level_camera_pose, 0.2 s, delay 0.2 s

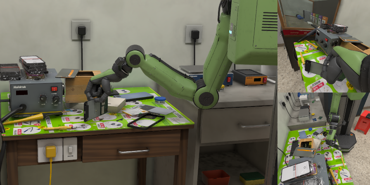R -142 453 1565, -22 93 -28, -84 -4 55, 0, tips 17 41 105, 19 53 107, 6 45 62, -10 43 56. Camera 527, 1 25 97, 100 -3 0
R465613641478593472416496555000t500500500i500500500m500500500r500500500

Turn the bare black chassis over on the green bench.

R463617646499596473421515560000t501504497i501495497m500500501r500499500
